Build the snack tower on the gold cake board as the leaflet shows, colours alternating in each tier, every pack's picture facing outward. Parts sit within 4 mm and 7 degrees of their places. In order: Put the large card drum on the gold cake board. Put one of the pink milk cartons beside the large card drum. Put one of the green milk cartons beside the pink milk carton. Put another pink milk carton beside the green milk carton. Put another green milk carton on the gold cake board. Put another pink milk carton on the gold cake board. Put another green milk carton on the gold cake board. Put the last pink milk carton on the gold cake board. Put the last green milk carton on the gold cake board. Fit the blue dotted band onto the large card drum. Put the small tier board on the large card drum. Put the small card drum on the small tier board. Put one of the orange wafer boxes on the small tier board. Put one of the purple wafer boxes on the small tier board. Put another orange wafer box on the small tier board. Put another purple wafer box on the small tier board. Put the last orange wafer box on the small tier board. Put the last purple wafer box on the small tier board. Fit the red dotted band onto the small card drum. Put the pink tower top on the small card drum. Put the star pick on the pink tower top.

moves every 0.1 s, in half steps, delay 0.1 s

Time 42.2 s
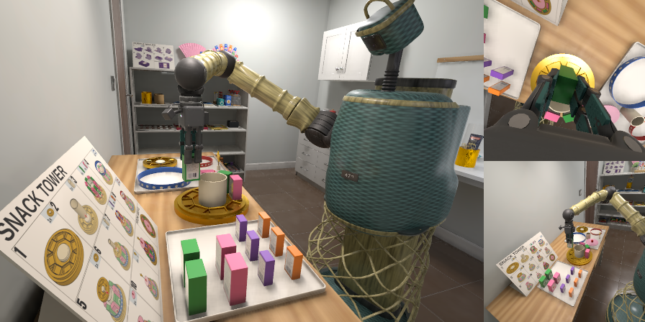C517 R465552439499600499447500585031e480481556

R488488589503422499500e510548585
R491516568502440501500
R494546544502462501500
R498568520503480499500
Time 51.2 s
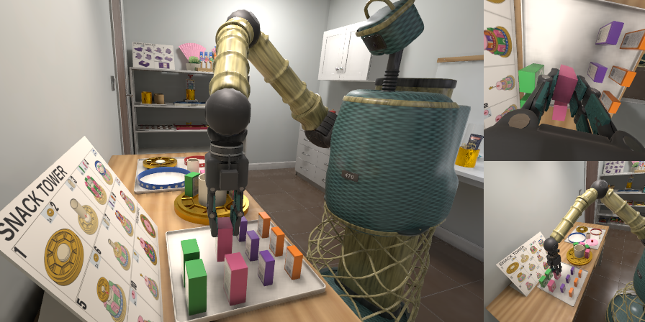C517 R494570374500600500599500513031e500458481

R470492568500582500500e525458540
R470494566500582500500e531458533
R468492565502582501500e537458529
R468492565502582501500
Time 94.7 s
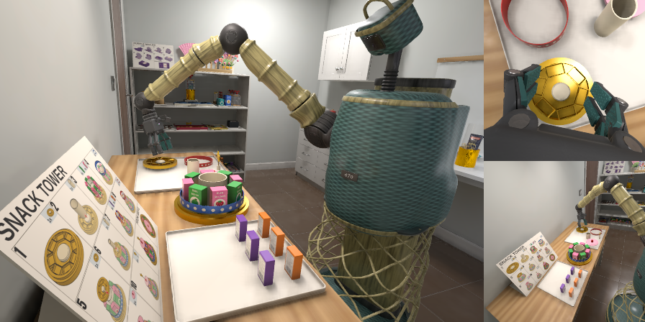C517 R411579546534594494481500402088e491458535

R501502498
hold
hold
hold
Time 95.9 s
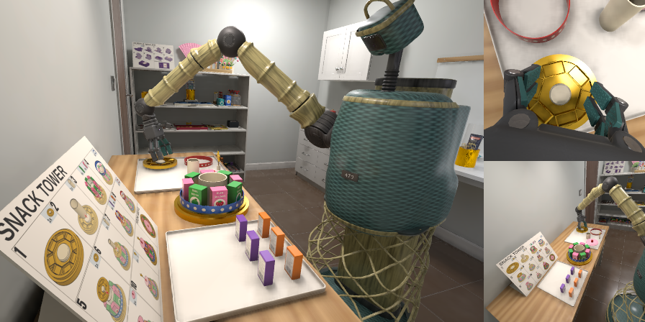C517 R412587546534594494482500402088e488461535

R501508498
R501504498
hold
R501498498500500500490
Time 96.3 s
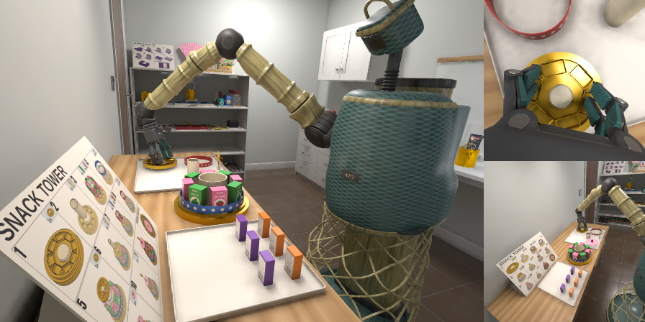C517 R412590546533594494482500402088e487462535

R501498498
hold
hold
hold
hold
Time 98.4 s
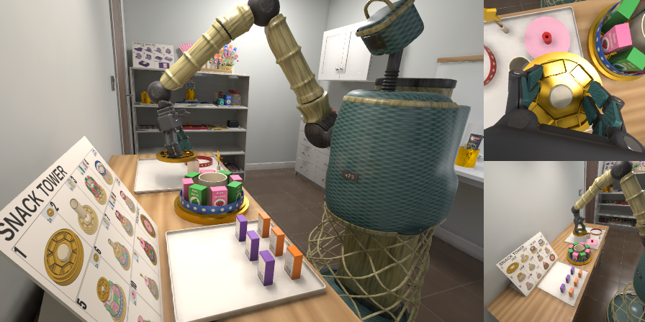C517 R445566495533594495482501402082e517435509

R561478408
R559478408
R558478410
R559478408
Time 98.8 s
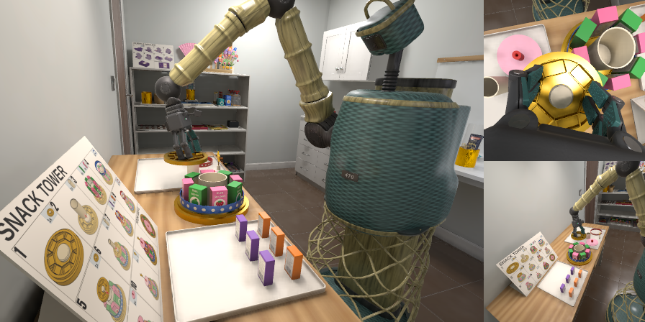C517 R458561475533594494481500402082e528430499

R559476408
R558480411
R550490422
R539502439
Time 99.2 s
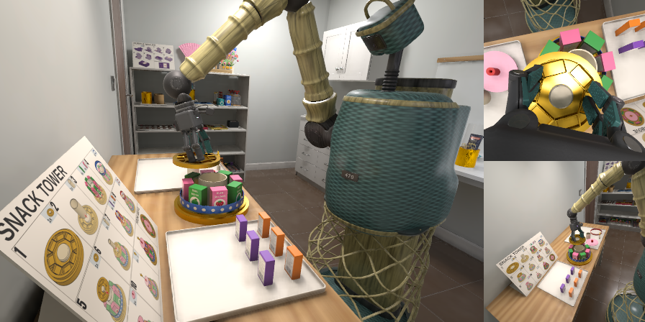C517 R471557456533594494481500402082e539427490

R522516465
R506522487
R501516498
R500508500
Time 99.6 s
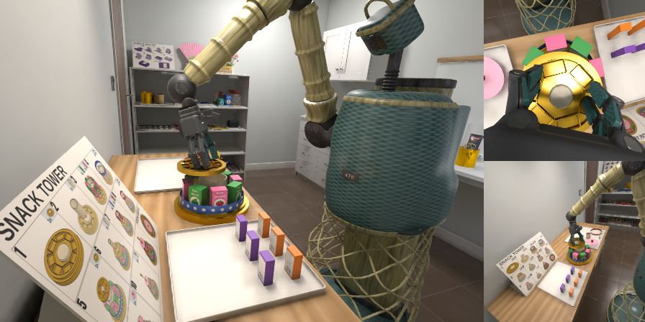C517 R475561450533594493481500402082e541427485

R501502498
hold
hold
hold
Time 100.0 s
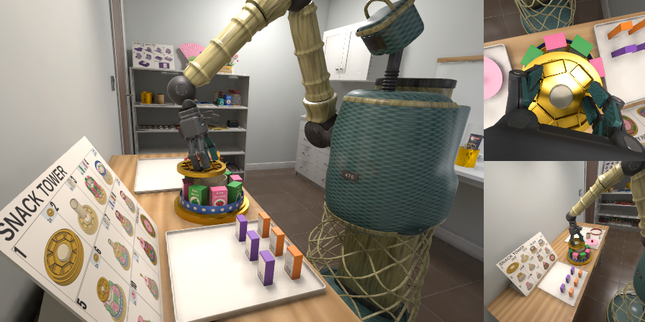C517 R475561450533594493481500402082e540427485

R511500499
R522502497
R536502493500502500500
R543504491
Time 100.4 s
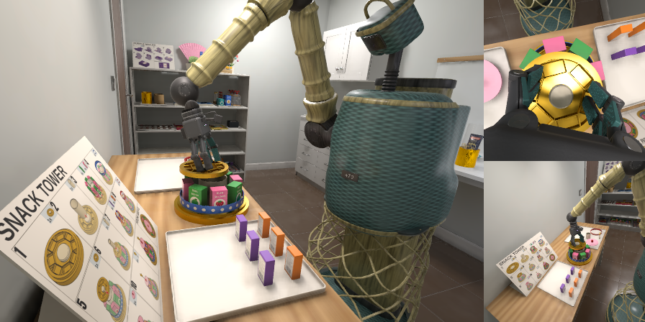C517 R478562449533594493481500402082e541427485

R533512494e519498487
R518522497e502504486
R506522500e490506491
R502516501e489504496
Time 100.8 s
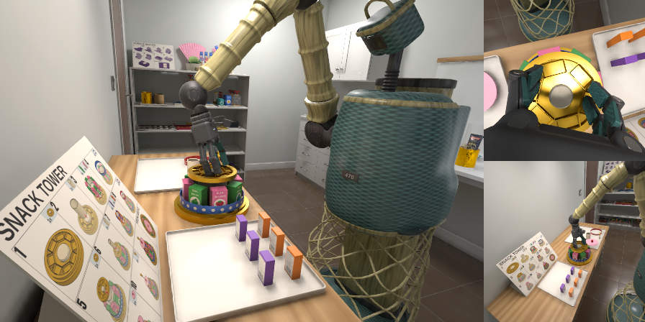C517 R484565448533594493480500402082e545426483

R502508501e494504498
R500504500e498502499
Re498502499
R500502500
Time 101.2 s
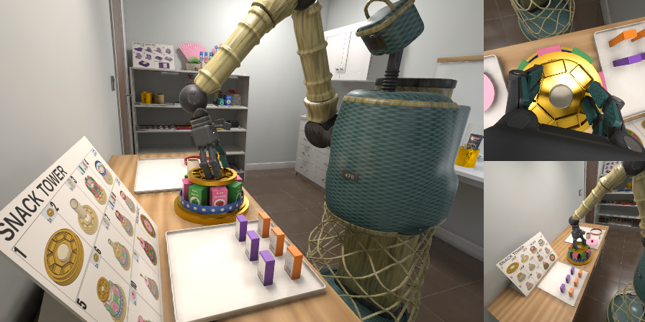C517 R484567448534594493480500402082e543427483

hold
hold
R500502500500500500510
R500502500500500500506
hold
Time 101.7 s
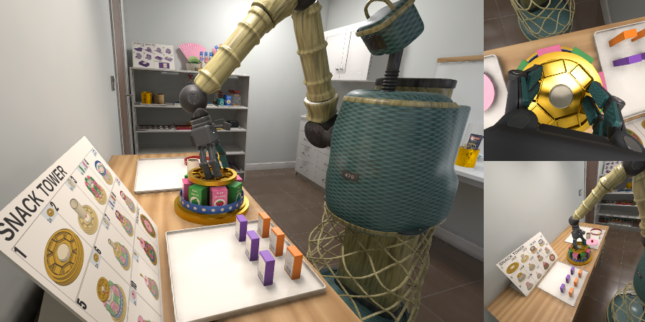C517 R484567448533594493480500402089e543427482

hold
R501492498
R501482498
R497474510501500503500
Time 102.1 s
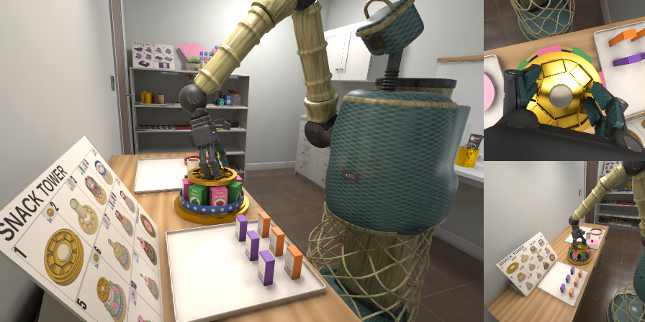C517 R484566448533594493480500402088e543427483

R489474528501500504500
R479482552500500506497
R468496574501500509500
R461504588503500511494
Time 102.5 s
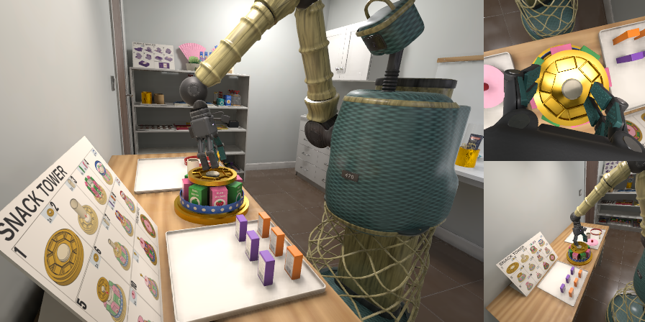C517 R481562456530595493480499402086e546425487

R460508592505500512500
R459508594504500514500
R459508594504500514500
R459506596504500514495
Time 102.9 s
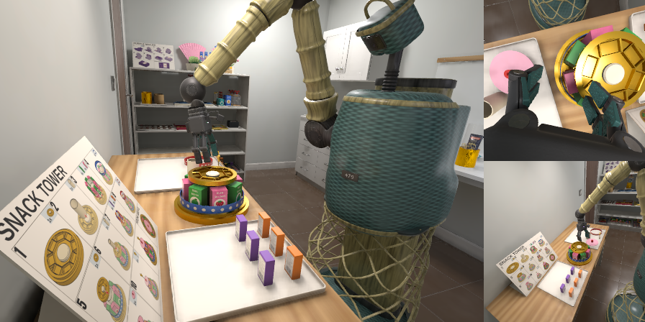C517 R472564476521598495480499402082e544423495

R456506597504500514500
R457508595504500514500
R459508596504500514500
R459508596504500514496
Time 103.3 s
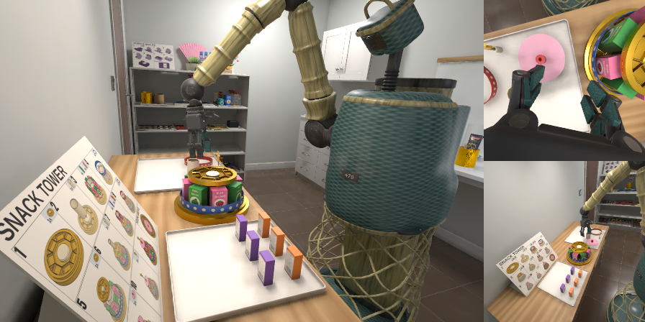C517 R462565497512599497480499402077e541423504

R459506596506500514500
R462510586505500512500
R466516573505498512500
R475522551
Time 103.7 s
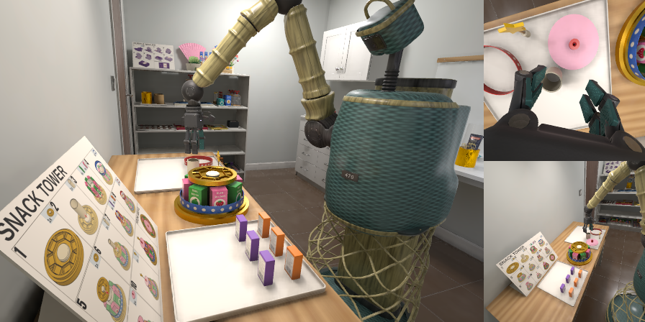C517 R454567517503600499480499402073e537423513

R488522524503500505500
R496516505501500503497
R502510501
hold
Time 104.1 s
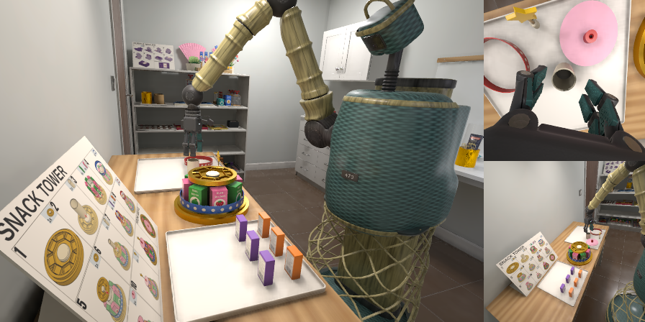C517 R452572522500600500481500402070e533425517

hold
hold
hold
hold
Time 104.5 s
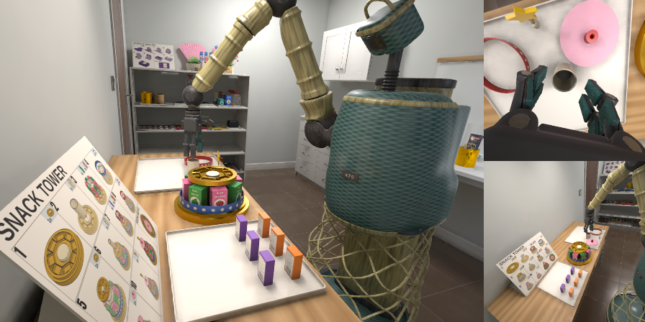C517 R452572522500600500481500402070e532425517

R498510499
R498522499
R498538499
R500546500
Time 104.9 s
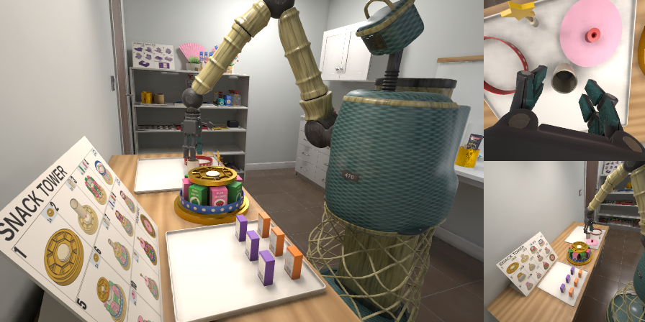C517 R451575522500600500481500402070e530426516

R501538498
R501524498
R503512499
R502506501
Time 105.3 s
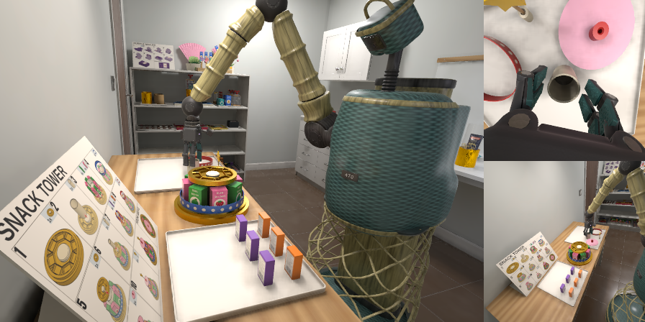C517 R451583522500600500481500402070e524429517

hold
hold
R502498501500502500480
hold
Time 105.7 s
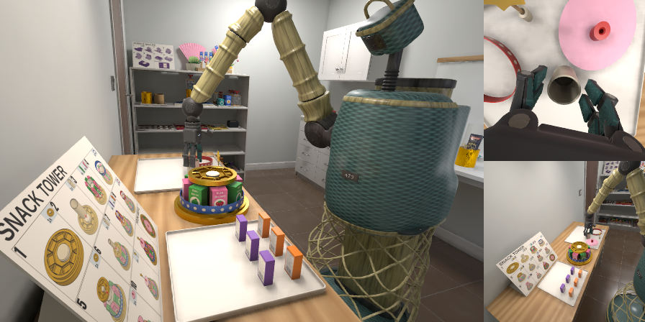C517 R451583522500600500480500402070e524430517

R501500498500500500500
hold
R500500500
hold
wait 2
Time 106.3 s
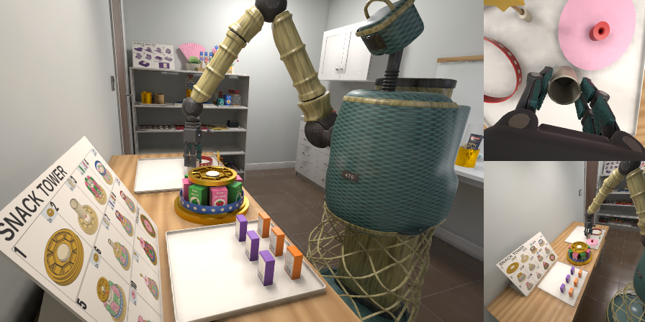C517 R451583522500600500480500402052e524430517

R500488500
R501474496
R507458483
R515448467
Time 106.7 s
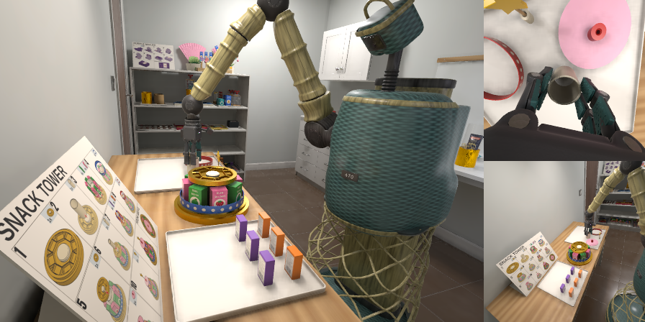C517 R451580522500600500480500402052e526429517

R525448443
R531454424
R532458414
R534458412
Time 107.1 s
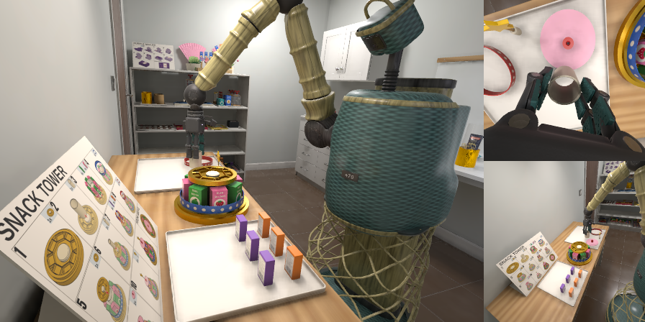C517 R457569508500600500480500402052e537424509

R536458413
R534458412
R534458412
R534458412
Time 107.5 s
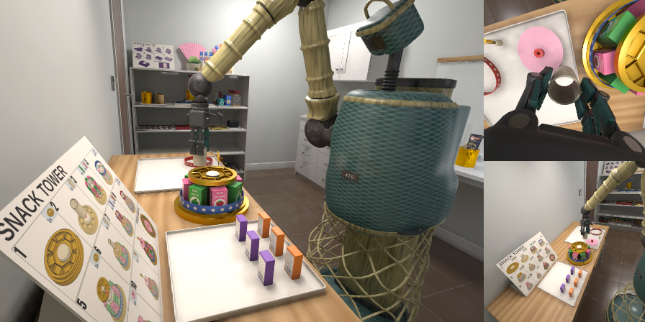C517 R464560489500600500480500402052e550420498

R534458412
R534458412
R533458412
R533458412
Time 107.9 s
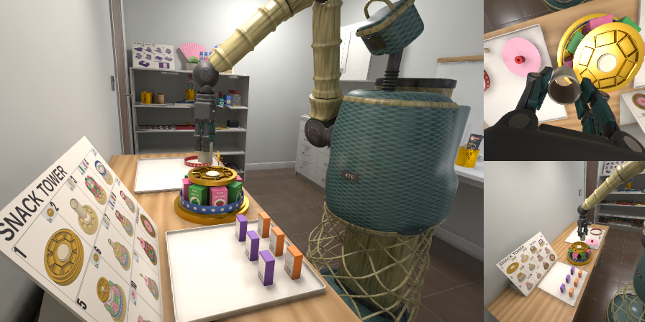C517 R472551470500600500480500402052e563419488

R533462416
R532470420
R524496438
R516522457
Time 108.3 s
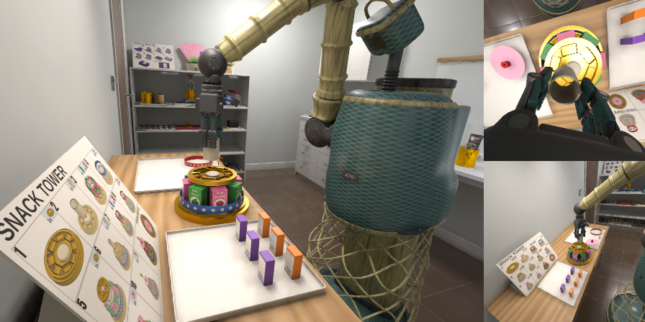C517 R479544453500600500480500402052e575420481

R507532479
R501524492
R500514500
R500508500e499504491
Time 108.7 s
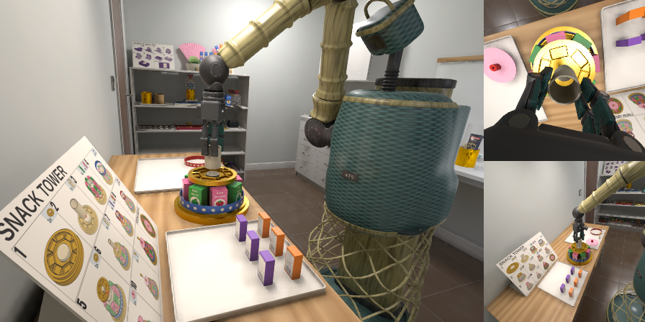C517 R480550449500600500480500402052e573421477

Re503502490
hold
hold
hold
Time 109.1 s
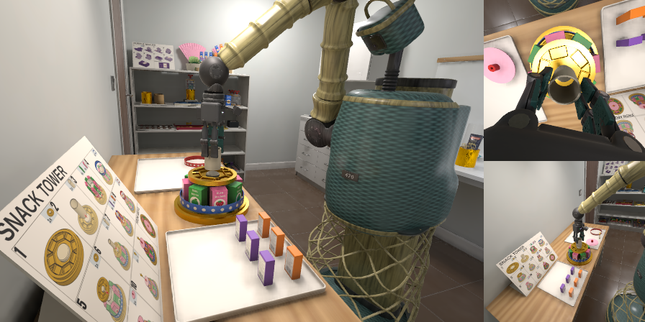C517 R480550449500600500480500402052e573421476

hold
R501514503
R501528503
R499530502
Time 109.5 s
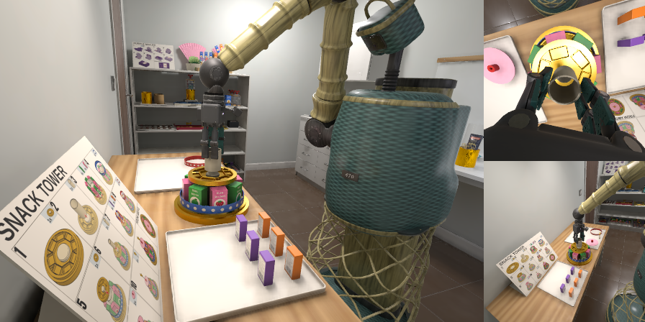C517 R480552449500600500480500402052e573422476

R500524500
R502516501
R502508501
hold
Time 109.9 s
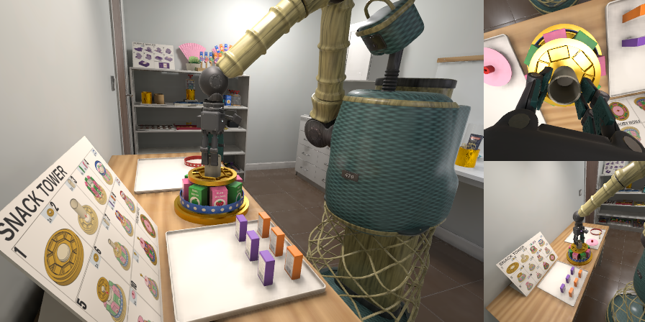C517 R480557449500600500480500402052e569423474

hold
R500502500500500500511
hold
hold
hold
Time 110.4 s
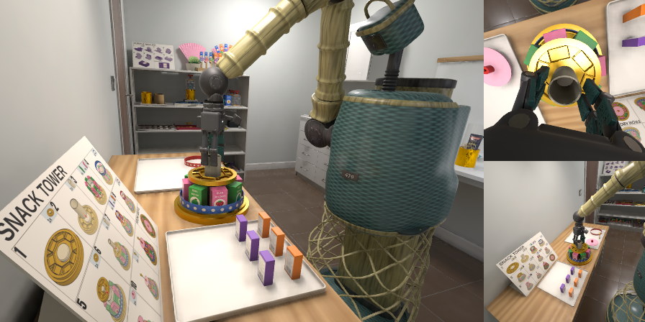C517 R480557449500600500480500402063e569423474

R500492500
R500480500
R503464499
R506446496502498501500
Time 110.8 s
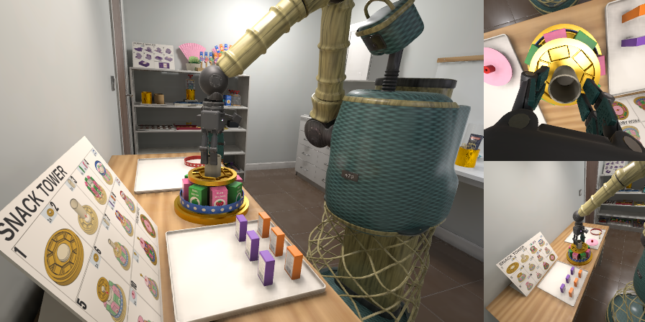C517 R480556449500600500480500402063e570422475

R518448483502494501497
R536468465500488500500e529486528
R554498450500482500496e512488533
R563526440500478500500e497492528
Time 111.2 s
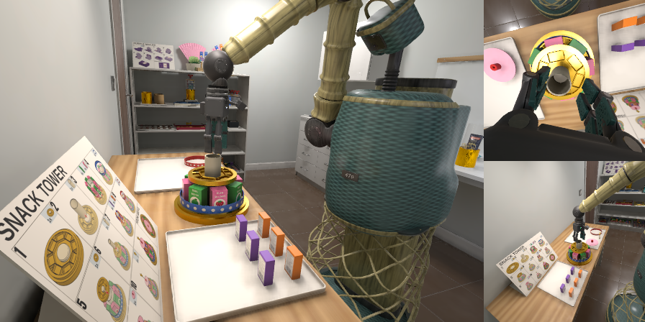C517 R485546445500600500485500401060e578420478

R569542434500474500497e490496518
R573544431499474497500e491500503
R575544432499476497500e486502498
R574544433498476499500e471500505
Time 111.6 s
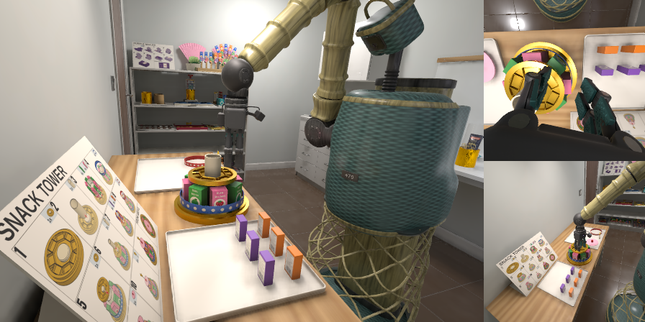C517 R499553432500600501503501400056e577419481

R572546433498474499496e467504498
R569546434498474499500e463508490
R567546435498476499500e469512479
R560548444499480497500e466516476
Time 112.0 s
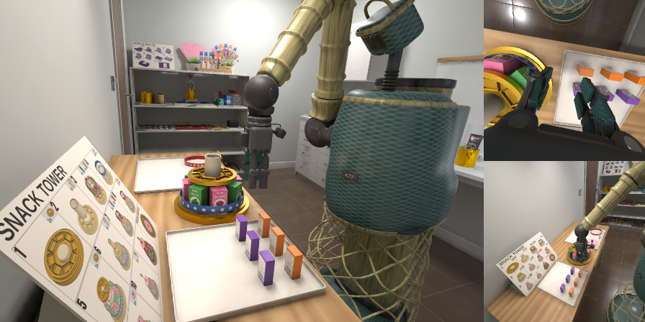C517 R515563417499600501522501402052e572420479

R544544460499486497500e460516481
R521534480498492499500e466512487
R506522496498498499497
R502512501
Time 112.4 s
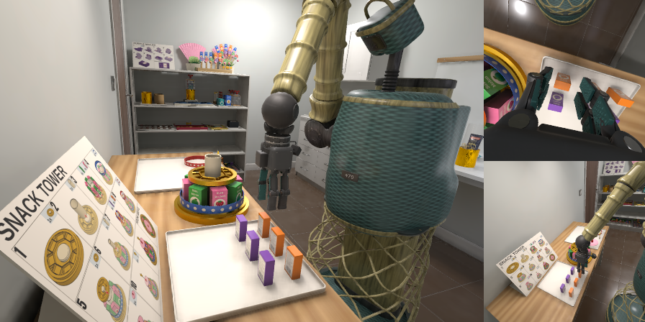C517 R524572408500600500532501405052e566423474

R500506500
hold
R500500500
hold
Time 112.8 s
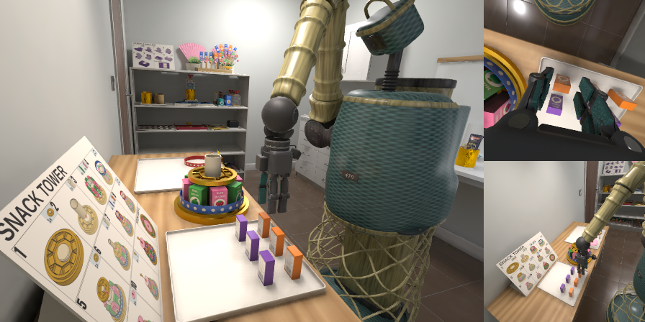C517 R524574408500600500532500405049e565424474

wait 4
R499508502
R499520502500498500500
R499536502
R500544500
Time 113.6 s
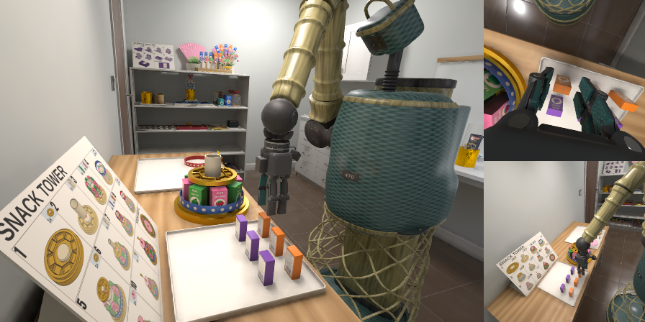C517 R524576408500600500533500406049e564425472

R500536500
R502522501
R501512503
R500506500
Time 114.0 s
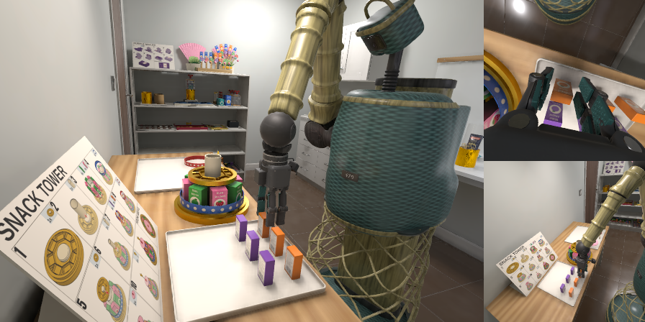C517 R524584408500600500533500406049e560428467

hold
R500500500
R502500501500500500485
hold
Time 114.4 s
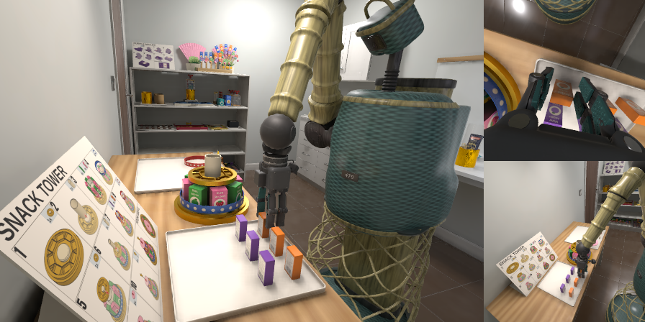C517 R524585408500600500533500406049e560428467

R500500500
hold
hold
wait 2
R500488500
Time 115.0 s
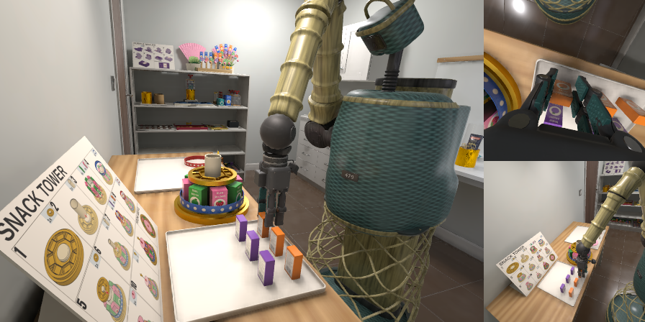C517 R524585409500600500533500406035e560428467

R499474502
R494454513
R485440529
R471438550
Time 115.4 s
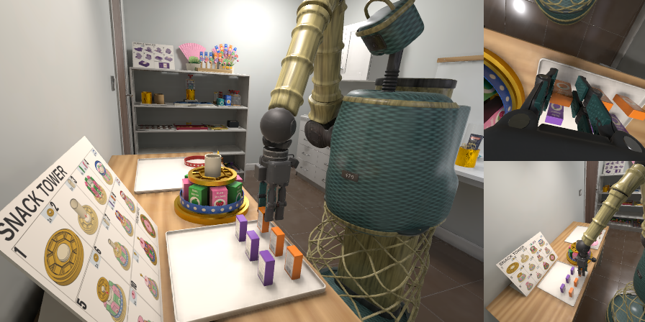C517 R524579410500600500533500406035e562426471

R462440566
R456442572
R457442574
R457444576
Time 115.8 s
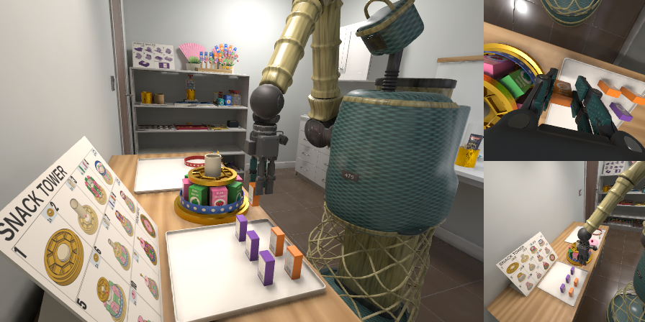C517 R516566422500600499533499406035e563419488

R458444573e489484593
R466454559e450496616
R473466546e419510629
R475472540e409522626
